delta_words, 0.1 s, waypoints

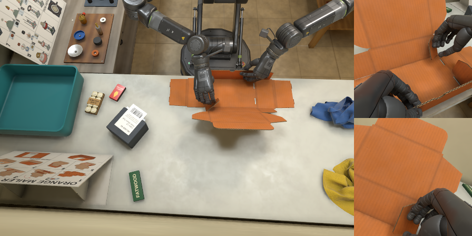R 109 888 453, 29 94 -19, -9 -17 -98, 19, tips 15 30 124, 21 64 125, 4 64 125, -12 64 122, -28 67 109. L 249 887 565, -53 80 28, 15 -24 96, 0, tips 16 -39 124, 21 -51 125, 5 -52 125, -12 -52 121, -27 -50 109. Base. Camera 1709, -4 93 38, 100 4 0

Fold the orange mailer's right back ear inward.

R right 24 down 23 near 26 tipnear 9 cw 7 tipleft 9 open 1t500500500i500501501m500500501r500501500l500500500 L down 3 away 1 tipaway 0t506461478i497520490m500509496r501505497l500500500 B500500500
